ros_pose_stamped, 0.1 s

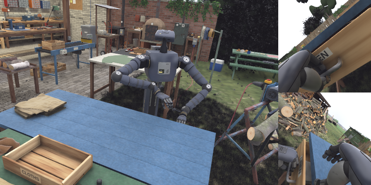R 461 -71 888, 37 22 -90, 77 48 43, 56, tips 15 11 125, 21 82 126, 4 83 125, -12 83 122, -27 85 109. L 512 22 702, 45 -36 -81, -63 51 -58, 0, tips 15 -39 123, 21 -47 123, 5 -45 122, -12 -49 120, -28 -53 110. Base. Camera 1848 -765 1621, -88 28 -38, 26 96 9
right_pose: {position: {x: 0.4614, y: -0.0712, z: 0.8878}, orientation: {x: 0.476, y: 0.852, z: 0.188, w: 0.110}}
right_gripper: {position: 0.0563}
right_thumb: {thumb_x: 0.0153, thumb_y: 0.0112, thumb_z: 0.1246}
right_index: {index_x: 0.0208, index_y: 0.0823, index_z: 0.1256}
right_middle: {middle_x: 0.0038, middle_y: 0.0827, middle_z: 0.1250}
right_ring: {ring_x: -0.0121, ring_y: 0.0830, ring_z: 0.1219}
right_little: {little_x: -0.0272, little_y: 0.0849, little_z: 0.1094}
left_pose: {position: {x: 0.5116, y: 0.0218, z: 0.7018}, orientation: {x: -0.409, y: 0.860, z: -0.274, w: 0.133}}
left_gripper: {position: 0.0000}
left_thumb: {thumb_x: 0.0154, thumb_y: -0.0385, thumb_z: 0.1230}
left_index: {index_x: 0.0207, index_y: -0.0474, index_z: 0.1227}
left_middle: {middle_x: 0.0054, middle_y: -0.0451, middle_z: 0.1221}
left_ring: {ring_x: -0.0120, ring_y: -0.0489, ring_z: 0.1200}
left_little: {little_x: -0.0278, little_y: -0.0534, little_z: 0.1100}
base: {forward: 0.0000, left: 0.0000, turn_left: 0.000}

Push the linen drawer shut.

right_pose: {position: {x: 0.4612, y: -0.0714, z: 0.8881}, orientation: {x: 0.476, y: 0.852, z: 0.188, w: 0.110}}
right_gripper: {position: 0.0560}
right_thumb: {thumb_x: 0.0156, thumb_y: 0.0107, thumb_z: 0.1245}
right_index: {index_x: 0.0206, index_y: 0.0822, index_z: 0.1256}
right_middle: {middle_x: 0.0038, middle_y: 0.0825, middle_z: 0.1249}
right_ring: {ring_x: -0.0121, ring_y: 0.0831, ring_z: 0.1219}
right_little: {little_x: -0.0271, little_y: 0.0849, little_z: 0.1095}
left_pose: {position: {x: 0.5165, y: 0.0196, z: 0.7077}, orientation: {x: -0.413, y: 0.857, z: -0.278, w: 0.134}}
left_thumb: {thumb_x: 0.0213, thumb_y: -0.0765, thumb_z: 0.1015}
left_index: {index_x: 0.0198, index_y: -0.0327, index_z: 0.1141}
left_middle: {middle_x: 0.0051, middle_y: -0.0399, middle_z: 0.1189}
left_ring: {ring_x: -0.0117, ring_y: -0.0469, ring_z: 0.1190}
left_little: {little_x: -0.0267, little_y: -0.0492, little_z: 0.1087}
